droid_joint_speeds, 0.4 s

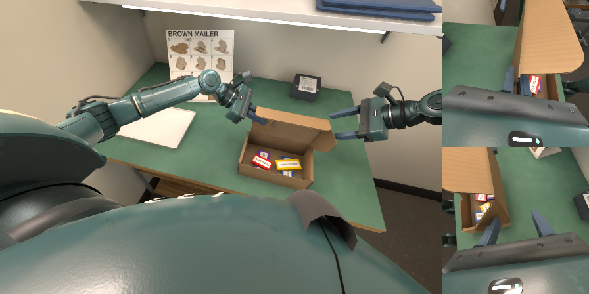R joints 61 38 -61 74 103 -65 -79, 576 -130 174, 13 70 -70, 96 8 26, 66. L joints 49 41 -57 88 105 -51 -68, 529 74 163, 18 -83 -53, -98 -10 -18, 8. Torso joints 450. Base. Head 24 53. Camera 96 30 569, 54 24 -80, 41 -91 0

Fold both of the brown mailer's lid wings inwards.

[-0.08, -0.27, 0.04, -0.32, 0.44, -0.21, -0.34, 0.60, 0.01, 0.00, 0.00, 0.01, -0.01, 0.00, 0.01, 0.96, -0.002, 0.000, 0.000, 0.000, 0.00, 0.00]
